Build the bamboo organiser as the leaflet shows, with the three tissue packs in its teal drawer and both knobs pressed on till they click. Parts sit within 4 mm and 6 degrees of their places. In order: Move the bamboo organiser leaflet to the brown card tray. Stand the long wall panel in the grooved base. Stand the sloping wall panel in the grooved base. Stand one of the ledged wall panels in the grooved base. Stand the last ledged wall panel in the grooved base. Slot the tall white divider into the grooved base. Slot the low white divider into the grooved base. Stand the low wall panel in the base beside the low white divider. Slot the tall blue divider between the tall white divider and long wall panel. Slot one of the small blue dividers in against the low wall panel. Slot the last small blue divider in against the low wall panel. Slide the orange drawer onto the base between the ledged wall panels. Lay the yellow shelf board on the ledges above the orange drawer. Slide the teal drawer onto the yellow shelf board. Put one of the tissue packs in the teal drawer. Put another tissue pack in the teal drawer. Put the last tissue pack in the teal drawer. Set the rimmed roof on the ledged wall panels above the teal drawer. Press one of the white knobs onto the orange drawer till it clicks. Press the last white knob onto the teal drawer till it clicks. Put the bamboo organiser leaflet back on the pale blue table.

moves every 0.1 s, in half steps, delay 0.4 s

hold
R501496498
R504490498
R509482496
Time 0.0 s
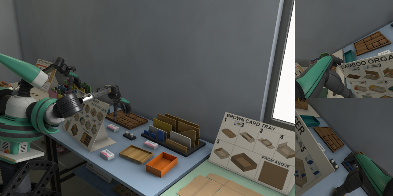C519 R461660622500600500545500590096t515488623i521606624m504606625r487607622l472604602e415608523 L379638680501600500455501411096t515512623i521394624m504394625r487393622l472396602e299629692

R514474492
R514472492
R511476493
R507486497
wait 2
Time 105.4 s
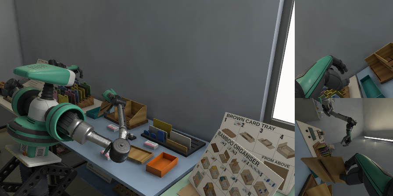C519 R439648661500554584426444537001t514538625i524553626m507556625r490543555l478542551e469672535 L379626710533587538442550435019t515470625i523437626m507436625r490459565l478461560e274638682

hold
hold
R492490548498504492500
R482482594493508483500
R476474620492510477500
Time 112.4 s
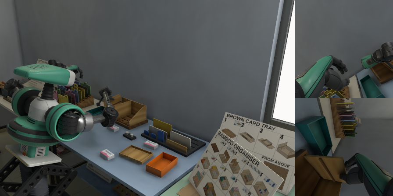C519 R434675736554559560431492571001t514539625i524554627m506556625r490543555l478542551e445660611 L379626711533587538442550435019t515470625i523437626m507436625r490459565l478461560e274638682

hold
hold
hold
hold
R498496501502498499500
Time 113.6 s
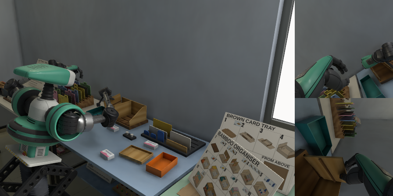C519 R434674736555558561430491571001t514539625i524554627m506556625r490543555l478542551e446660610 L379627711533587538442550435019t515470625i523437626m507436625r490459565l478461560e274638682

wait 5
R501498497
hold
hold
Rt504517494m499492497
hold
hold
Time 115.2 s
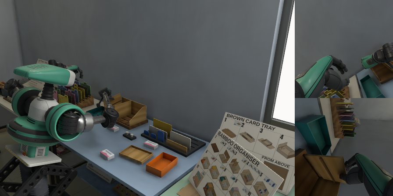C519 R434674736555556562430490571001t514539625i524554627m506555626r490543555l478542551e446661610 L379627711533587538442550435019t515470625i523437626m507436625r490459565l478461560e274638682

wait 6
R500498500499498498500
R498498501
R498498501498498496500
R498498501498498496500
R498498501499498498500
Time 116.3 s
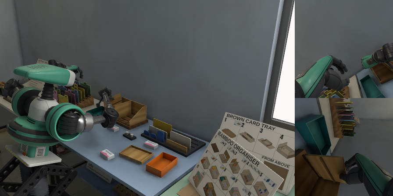C519 R434674736555556562431490571001t514539625i524554627m506555626r490543555l478542551e446661610 L379627711533587538442550435019t515470625i523437626m507436625r490459565l478461560e274638682

R497498499
hold
hold
hold
hold
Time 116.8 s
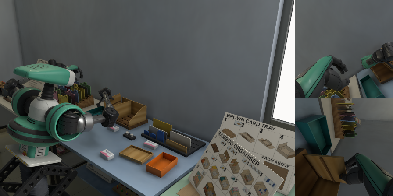C519 R434674737555556562429492570001t514539625i524554627m506555626r490543555l478542551e446660610 L379626711533587538442550435019t515470625i523437626m507436625r490459565l478461560e274638682

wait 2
R502498499
hold
R501500497502498499500
R501500497
R501502497
R502502499
R500504500
R500506500499500503500
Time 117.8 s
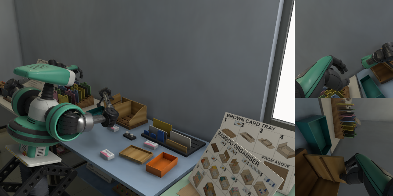C519 R433674736555556563429492570001t514539625i524554627m506555626r490543555l478542551e446660610 L379627711533587538442550435019t515470625i523437626m507436625r490459565l478461560e274638682

R500506500497500504500
R504506503496500505500
R505504504496500505500
R506504506494500506500
R506502506494500506500
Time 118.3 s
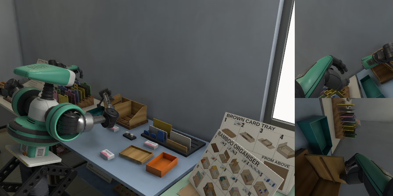C519 R434675736554556563429491570001t514539625i524554627m506555626r490543555l478542551e446661610 L379627711533587538442550435019t515470625i523437626m507436625r490459565l478461560e274638682

R506504506494500506500
R507506505494500506500t502517494m500492496e495486507
R507506505494500506500e495480507
R507504505494500506500e493480508
R505504504494500506500e493484508
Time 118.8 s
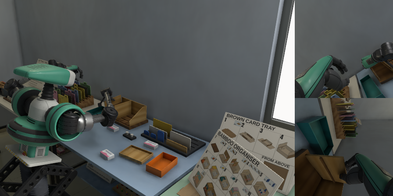C519 R435677738551562560429491570001t514539625i524554627m506555626r490543555l478542551e445660611 L379627711533587538442550435019t515470625i523437626m507436625r490459565l478461560e274638682

R505506504496500505500e497488506
R504506503e499490503
R503506501e500492500
R500502500e502492499
hold
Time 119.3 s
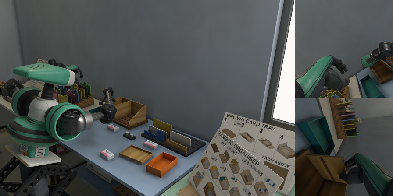C519 R436679739548567556430492570001t514539625i524554627m507555626r490543555l478542551e443656613 L379627711533587538442550435019t515470625i523437626m507436625r490459565l478461560e274638682

hold
hold
hold
hold
hold
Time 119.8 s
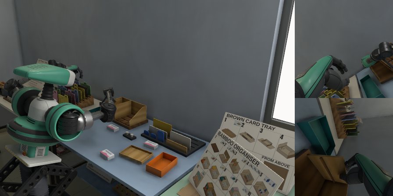C519 R436680739548568556430491570001t514539625i524554627m507555626r490543555l478542551e443654614 L379627711533587538442550435019t515470625i523437626m507436625r490459565l478461560e274638682

hold
hold
R502502499
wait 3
Rt502508498i499496499m499496498
Rt501500500i500499500m500499500
Rt500499500i500501500m500501500
Rt500499500i500503501m500502500
Rt500499500i500503500m500503500
Rt500498499i500507501m500503500
Rt500493499i501511499m500508500r500499504l501498503
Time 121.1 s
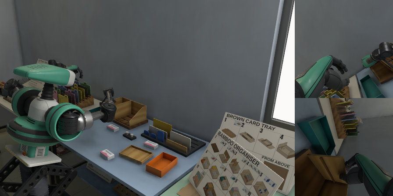C519 R436680739548568556430491570002t514538626i524554627m506556626r490543555l478542551e443654613 L379626711533587538442550435019t515470625i523437626m507436625r490459565l478461560e274638682

Rt501493499i500514499l500499503
Rt501496500i500507498m500503500r500498506l500499503
Rt501499500i500501499r500499503l501497504
Rt500501500l501498504
Ri500498500r500500502
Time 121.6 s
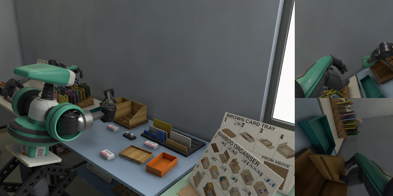C519 R437681739548568556430492570008t514535625i524556627m506559626r490543556l478542551e443654613 L379627711533587538442550435019t515470625i523437626m507436625r490459565l478461560e274638682

hold
Rr500500502l501500502
Rr500500502
Rr500500502
Rl500500501
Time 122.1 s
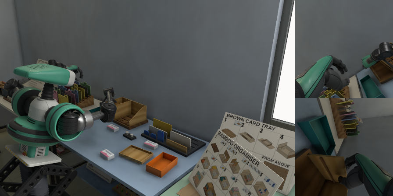C519 R437681739548568556430492570019t515530625i524564626m506564626r490541562l478539557e443654613 L379626711533587538442550435019t515470625i523437626m507436625r490459565l478461560e274638682

E498500
E483501
E454503
E419504
E388506
E370507
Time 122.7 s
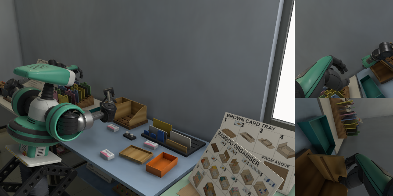C519 R437681739548568556430492570019t515530625i524564626m506564626r490541565l479539560e443654613 L379626711533587538442550435019t515470625i523437626m507436625r490459565l478461560e274638682

E368507
E384506
E415504
hold
hold
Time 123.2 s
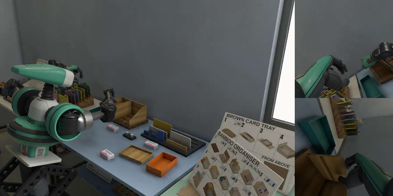C519 R437681739548568556430491570019t515530625i524564626m506564626r490541565l479539560e443654613 L379626711533587538442550435019t515470625i523437626m507436625r490459565l478461560e274638682

hold
hold
hold
hold
hold
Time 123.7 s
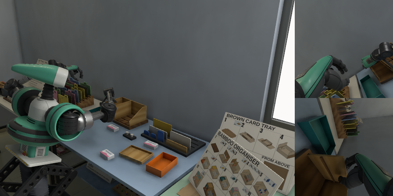C519 R437681739548568556430492570019t515530625i524564626m506564626r490541565l479539560e443654613 L379626711533587538442550435019t515470625i523437626m507436625r490459565l478461560e274638682

R498492499
R500482500e502484501
R501464498499502502500e506472500
R508452492e511474497
R521448477500506506500
R538454461501512511500
R559468440499518518500
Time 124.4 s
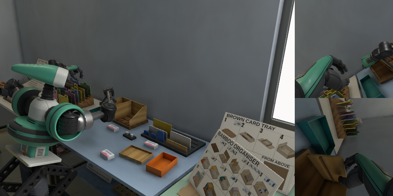C519 R436679739548568556429491570019t515530625i524564626m506564626r490541565l479539560e443653614 L379627711533587538442550435019t515470625i523437626m507436625r490459565l478461560e274638682

R573484425498524522500
R587498412499528527500
R591506407499528527500e568516413
R594506404498528529500
R593506406498528529500
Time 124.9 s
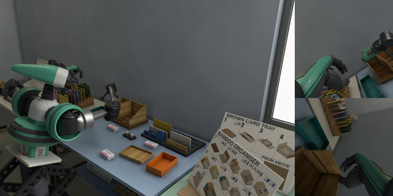C519 R443668732547571552436486576019t515530625i524564626m506564626r490541565l479539560e452649608 L379626711533587538442550435019t515470625i523437626m507436625r490459565l478461560e274638682

R593508406498530529500
R594508404498530529500
R594508404498530529500e529504411
R595508404499530527500
R595506404499530527500
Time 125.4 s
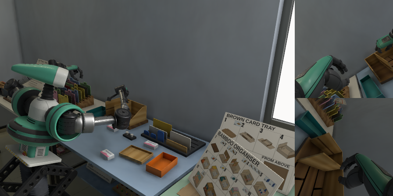C519 R466669708540582542460474588019t515530625i524564626m506564626r490541565l479539560e468653586 L379626711533587538442550435019t515470625i523437626m507436625r490459565l478461560e274638682

R595508404498528529500
R594508404498528529500
R595508404498530529500
R594506404499530527500e502488434
R594506404499528527500
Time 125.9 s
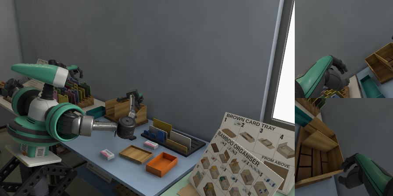C519 R489671684529590532491469595019t515530625i524564626m506564626r490541565l479539560e475655564 L379626711533587538442550435019t515470625i523437626m507436625r490459565l478461560e274638682

R595506404499528527500
R595508404498530529500
R594508404499530527500
R594508404499530527500
R594508402497528526500
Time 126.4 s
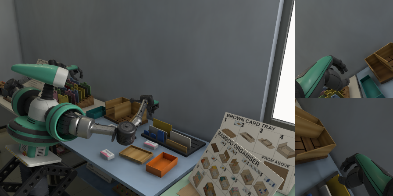C519 R512673660514595527522471593019t515530625i524564626m506564626r490541565l479539560e476654546 L379627711533587538442550435019t515470625i523437626m507436625r490459565l478461560e274638682

R594506404499528527500e501486496
R590510409499528525500
R582512415498526522500
R565516431499520518500
R547518451499516512500
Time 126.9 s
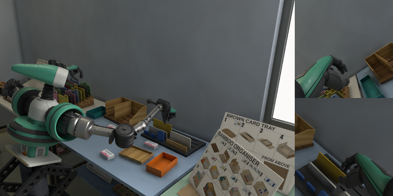C519 R535676635496597525551481584019t515530625i524564626m506564626r490541565l479539560e475653539 L379626711533587538442550435019t515470625i523437626m507436625r490459565l478461560e274638682

R528516473498510506500
R512514487499504504500
hold
hold
hold
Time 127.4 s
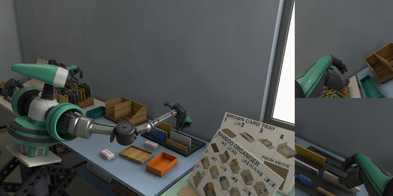C519 R552679617484595526568491573019t515530625i524564626m506564626r490541565l479539560e475651542 L379626711533587538442550435019t515470625i523437626m507436625r490459565l478461560e274638682

hold
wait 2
R498510499
R494522498501500498500
R492536498
R495542496501502498500
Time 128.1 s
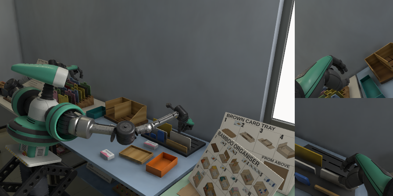C519 R555681615482595526570494571019t515530625i524564626m506564626r490541565l479539560e476652543 L379626711533587538442550435019t515470625i523437626m507436625r490459565l478461560e274638682

R496536499
R498522499
R500508500
hold
hold
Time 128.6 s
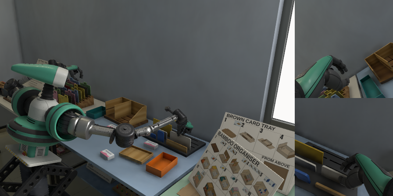C519 R554687614483595527570493571019t515530625i524564626m506564626r490541565l479539560e475654540 L379626711533587538442550435019t515470625i523437626m507436625r490459565l478461560e274638682

hold
hold
hold
R498498499
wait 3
Rt500507500i500493500m500494500
hold
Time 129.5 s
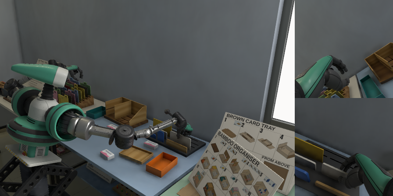C519 R554690614484595527571492570019t515530625i524564626m506564626r490541565l479539560e474655540 L379626711533587538442550435019t515470625i523437626m507436625r490459565l478461560e274638682

Rt500507499i500493499m500494499
Rt500506499i500493499m500494499
Rt500505500i500494500m500495500
Rt500501500i499499500m500499500
Rt501506497i498498498m500499498l500500499
Rt502512495i498496497m499497497r500500497l501500498
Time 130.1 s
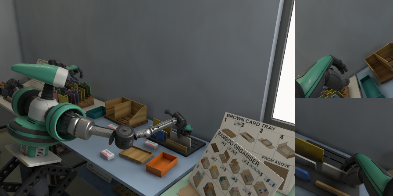C519 R554690614484595527571492570006t515537625i524557626m506558626r490541565l479539560e474655539 L379626711533587538442550435019t515470625i523437626m507436625r490459565l478461560e274638682

Rt502515494i499493497m499494497l501500497
Rt502513496r500500497
Rr500500497l501501497
Rt501512496
Rr500500497l500500498
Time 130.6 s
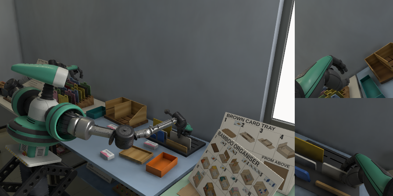C519 R554691614483595527571493570002t515538624i523555625m506556625r490541565l479539559e474655539 L379627711533587538442550435019t515470625i523437626m507436625r490459565l478461560e274638682

Rr500501497l500500498
hold
Rr500501497l500501498 E502500
E519495
E548488
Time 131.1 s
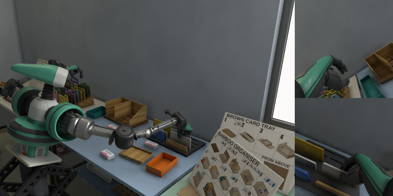C519 R554690614483595527571492570001t515539624i524555625m506555625r490541560l479539554e474655539 L379626711533587538442550435019t515470625i523437626m507436625r490459565l478461560e274638682

Rr500501499l500501499 E581479
E604473
E608472
E589477
E556485
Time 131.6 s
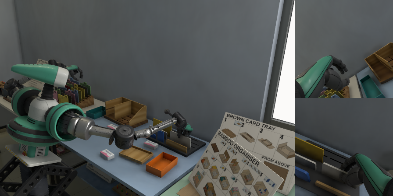C519 R554690614484595527571492570001t515539624i524555625m506555625r490542557l478540552e474655539 L379626711533587538442550435019t515470625i523437626m507436625r490459565l478461560e274638682

hold
hold
hold
hold
hold
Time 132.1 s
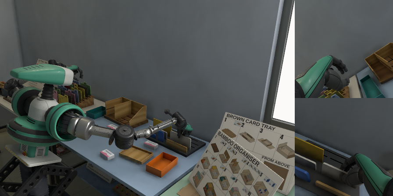C519 R554690614484595527571492570001t515539624i524555625m506555625r490542556l478541551e474655539 L379626711533587538442550435019t515470625i523437626m507436625r490459565l478461560e274638682

hold
R500494500
R500490500
R500480500
R500472500
R500456500
R500440500
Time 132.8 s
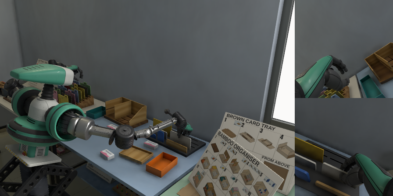C519 R554690614483595527571493570001t515539624i524555625m506555625r490542556l478541551e474655540 L379626711533587538442550435019t515470625i523437626m507436625r490459565l478461560e274638682

R497424503
R493414507e504466507
R482416519500502500500
R473424533500504500500
R458442552500506500500
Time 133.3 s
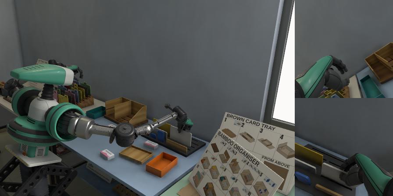C519 R554680614484595527571492570001t515539624i524555625m506555625r490542556l478541551e475653540 L379626711533587538442550435019t515470625i523437626m507436625r490459565l478461560e274638682

R447456566500506500500
R433474578501508501500
R427482586501508501500
R424490592500510500500e502498520
R423488593500510500500e503494530
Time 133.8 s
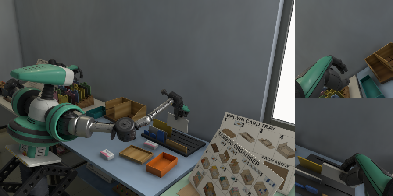C519 R547662622485595527573492568001t515539624i524555625m506555625r490542556l478541551e476646542 L379626711533587538442550435019t515470625i523437626m507436625r490459565l478461560e274638682

R422488592500510500500e503494538
R423488591501510501500e502494547
R424488592500510500500
R424488592500510500500
R423488591500510500500
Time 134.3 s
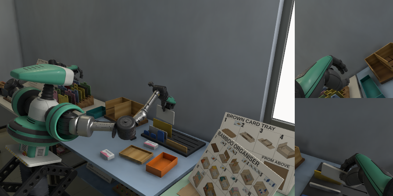C519 R531658642487595528578492562001t515539624i524555625m506555625r490542556l478541551e476646546 L379626711533587538442550435019t515470625i523437626m507436625r490459565l478461560e274638682

R424488589500510500500
R423488591500510500500e487482577
R424488592500510500500
R424488592500510500500
R424486592500510500500
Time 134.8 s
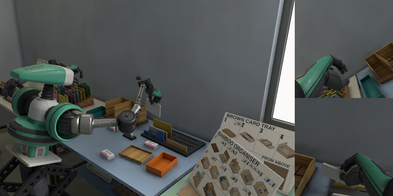C519 R512655665489595530583493555001t515539624i524555625m506555625r490542556l478541551e476645561 L379627711533587538442550435019t515470625i523437626m507436625r490459565l478461560e274638682

R424488589500510500500
R426490588501510499500e451476586
R433494578501508499500e450476576
R442500567501508499500
R457504551500506500500
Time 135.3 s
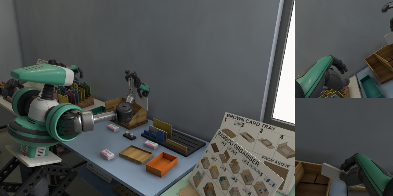C519 R491653691491595530588494547001t515539624i524555625m506555625r490542556l478541551e470640582 L379626711533587538442550435019t515470625i523437626m507436625r490459565l478461560e274638682

R469508537500504500500
R482508522
R490508510
R497504503
R500500500501502499500
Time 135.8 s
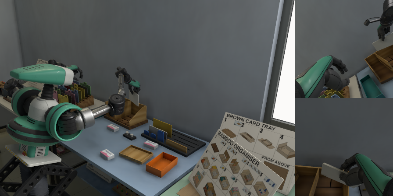C519 R476652708493595530591494541001t515539624i524555625m506555625r490542556l478541551e458636600 L379627711533587538442550435019t515470625i523437626m507436625r490459565l478461560e274638682

hold
R500500497500500500500
hold
hold
R500498500
